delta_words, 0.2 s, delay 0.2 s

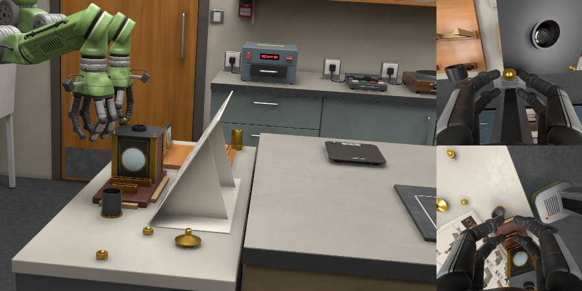R -276 344 1384, 0 100 0, -86 0 50, 14, tips 18 -15 147, 18 15 147, -18 14 146, -18 -15 147. L -267 374 1711, 0 100 0, -20 0 -98, 31, tips 18 24 147, 18 -23 147, -18 -24 146, -18 23 146. Base. Camera 543, 1 25 97, 100 -6 0

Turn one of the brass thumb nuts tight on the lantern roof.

R right 0 open 1t500500500i500500500m500500500r500500500 L left 1 ccw 2 close 26t500489497i500515496m500513497r500487497
